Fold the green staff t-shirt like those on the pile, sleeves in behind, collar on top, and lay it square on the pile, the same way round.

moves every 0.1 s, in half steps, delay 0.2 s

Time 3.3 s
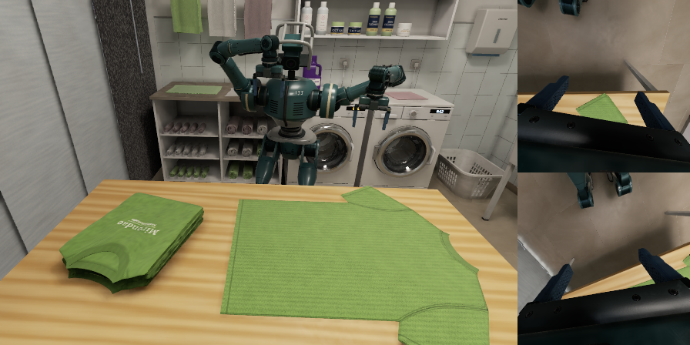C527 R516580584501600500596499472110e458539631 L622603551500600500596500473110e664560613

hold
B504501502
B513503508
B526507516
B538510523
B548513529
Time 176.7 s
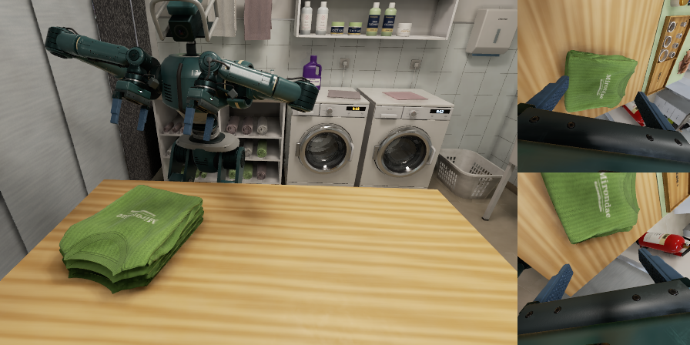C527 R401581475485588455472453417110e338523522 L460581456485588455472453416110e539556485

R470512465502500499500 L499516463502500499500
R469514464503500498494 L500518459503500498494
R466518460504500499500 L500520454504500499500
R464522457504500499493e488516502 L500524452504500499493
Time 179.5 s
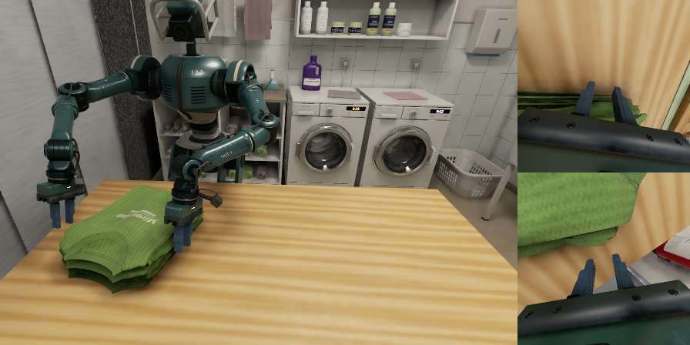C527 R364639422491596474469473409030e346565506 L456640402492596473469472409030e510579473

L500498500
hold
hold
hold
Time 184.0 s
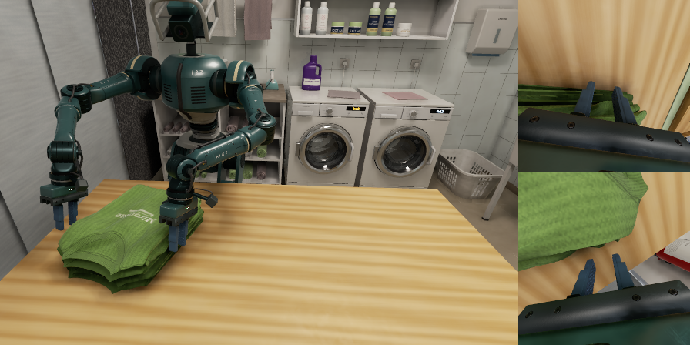C527 R366638422492596474470472409030e348566505 L453639402491596474470473409030e507579472

R490446510 L513456500e513478497
R495444509 L511448501e514472499
R499446511 L510446503e514472499
R503452510497500500500 L505452506
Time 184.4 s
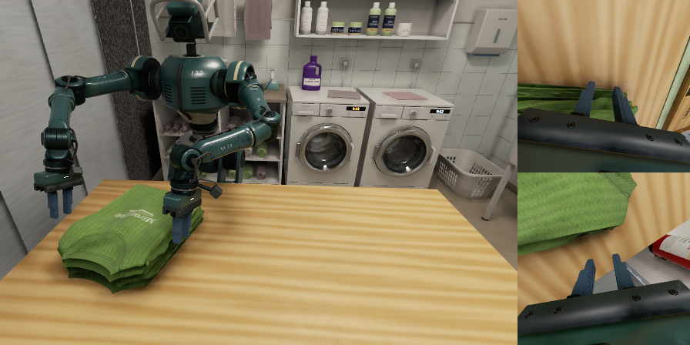C527 R364630423492596474470472409030e344560507 L455632402491596474469473409030e511576472

R504456512496500501520 L502456506498500501516
R507458512 L502456509
R508458514498500501528 L502458509497500500522
R512458516498500501500 L503458510496500501500
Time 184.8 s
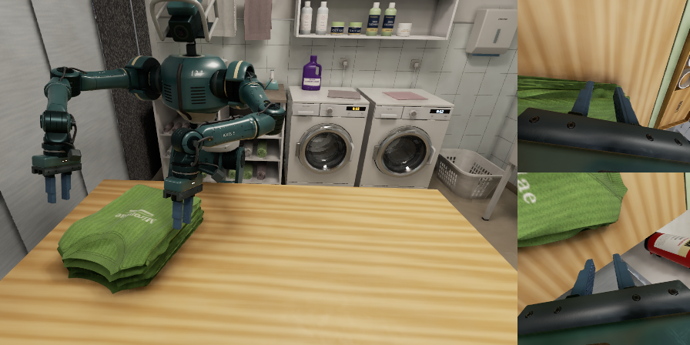C527 R365618426491595472470470409036e340553509 L457620403491596473470472409039e514571472

R515458516498500501519 L503458513496500501514
R516460518497500502500 L501458514
R518462519496500501510 L500460516498500501511
R521464519 L501464517498500501500
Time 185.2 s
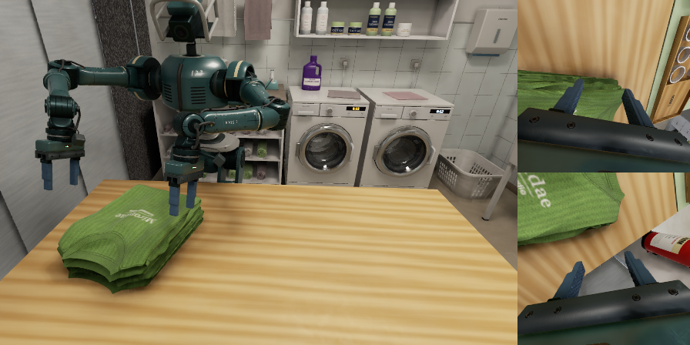C527 R368608429490595470471469410068e338548511 L457610406490595470470469410066e517567473

R523464520498500501509 L501464517497500502509
R526466520498500501500 L499464518
R526468520497500500508 L497466522497500500509
R526472520497500500500 L496468521497500500500
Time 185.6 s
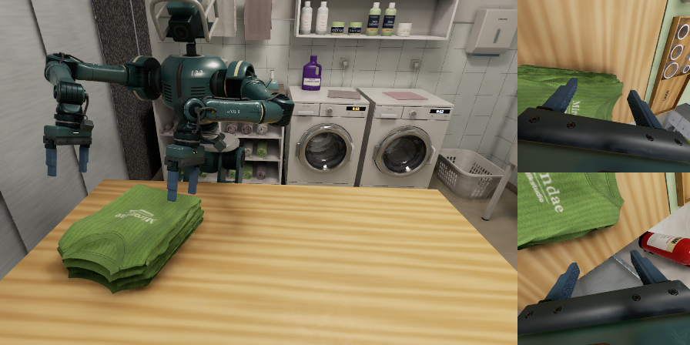C527 R372600434490594468471466411086e337543514 L457602410489594469470467411084e520565474

R529474520498500501507 L496470521497500500507
R531476519498500501500 L496472521498500501500
R529478518498500501505 L496474521498500501506e512486503
R529480518498500501500 L495476519498500501500e508484504
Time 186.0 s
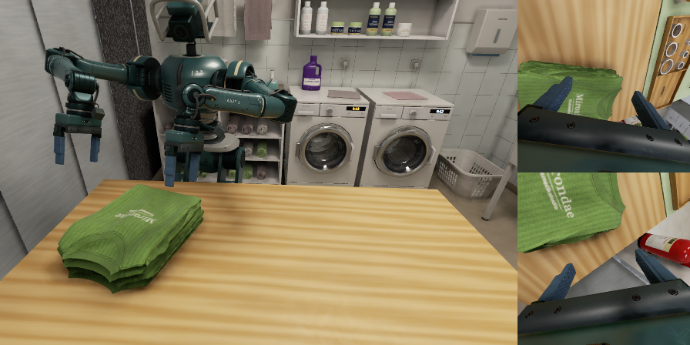C527 R379594438489593466471464411100e337538515 L457595415489594467470465411099e522562475

R528482516498500501505 L495480519498500501505
R525486516 L495484517
R523488513 L496484514
R513492507499500498500 L496490508
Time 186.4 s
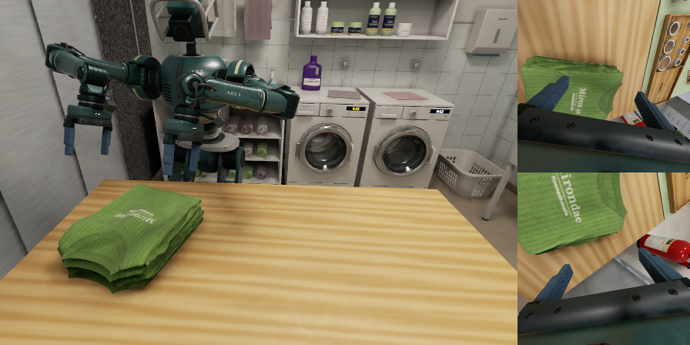C527 R385590442488593465471463412110e338535515 L456590419488593465471463412110e524559475

R504498502
L498500501499502498500
hold
L500500500500500500500
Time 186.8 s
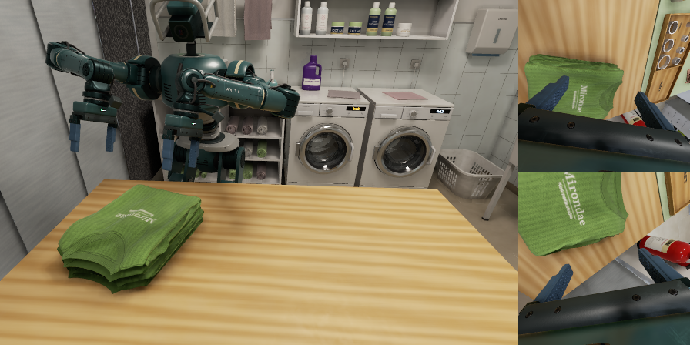C527 R387588443489593464471462412110e339534515 L455588420488593465471463412110e524559475

hold
hold
hold
hold
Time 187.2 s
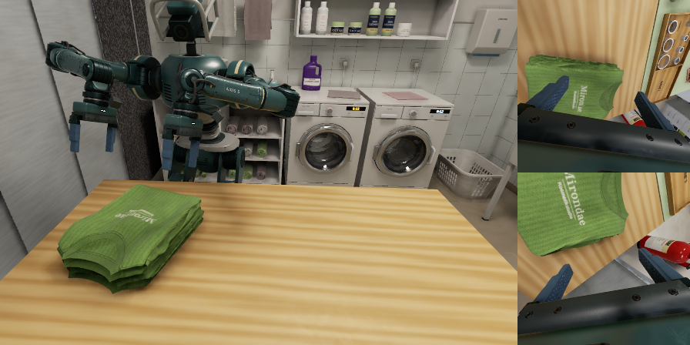C527 R387588443489593464471462412110e339534515 L455588420488593465470463412110e524559475

hold
hold
hold
hold
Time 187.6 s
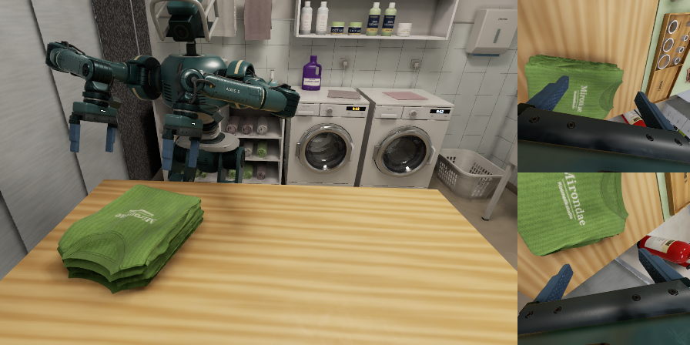C527 R387588443489593464471462412110e339534515 L455588420488593465470463412110e524559475

done
